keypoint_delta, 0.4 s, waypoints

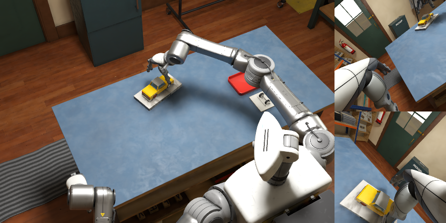R -42 1353 1218, 1 100 -1, -69 2 72, 104, tips 9 -10 133, 26 112 135, 7 113 135, -11 43 71. L -303 1327 616, 0 100 0, 45 0 -89, 104, tips 9 10 133, 26 -112 135, 7 -113 135, -11 -43 71. Base. Camera 1477, 0 80 60, 100 0 0

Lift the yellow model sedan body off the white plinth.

R498517503498502504498498504t500500500m500500500r500500500 L501500500499500499499499499t500500500i500500500r500500500 B500500500
